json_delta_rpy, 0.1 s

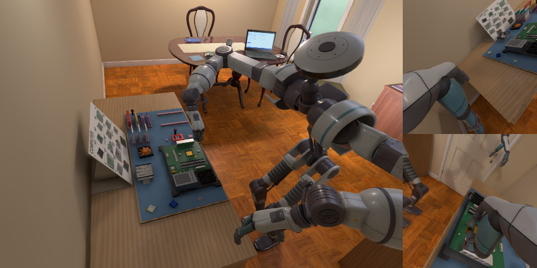R 541 -260 102, 1 -1 -100, 3 100 -1, 4, tips 24 39 134, 27 72 136, 9 55 79. L 557 415 237, 0 1 -100, -94 34 1, 119, tips 22 14 152, 30 -130 154, 6 -130 154. Base. Camera 918 674 949, -31 -72 -63, -94 33 9

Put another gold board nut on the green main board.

{"right": {"position": {"x": 0.0, "y": 0.8, "z": -7.3}, "rotation": {"roll": 0.2, "pitch": -0.1, "yaw": 0.7}, "grip": 0.00}}
